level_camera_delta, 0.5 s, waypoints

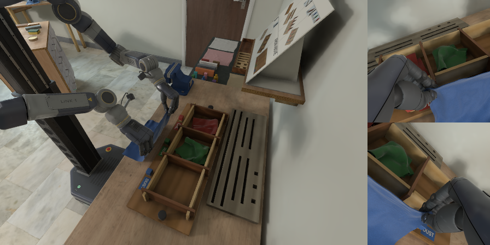R -138 591 405, 7 99 -14, 93 -11 -35, 0, tips 14 43 124, 24 50 125, 4 50 126, -13 47 122, -27 49 110. L -63 591 606, -5 91 -42, -93 11 35, 0, tips 16 -44 124, 24 -52 126, 3 -48 126, -12 -47 122, -28 -49 109. Base. Camera 720, 1 74 68, 100 -1 0

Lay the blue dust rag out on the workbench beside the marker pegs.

R411567550475506438500t503520491i496487494m500492496r500500500l500500500 L417567543478504438500t502480491i496513495m502506497r500500500l500500500 B500500500
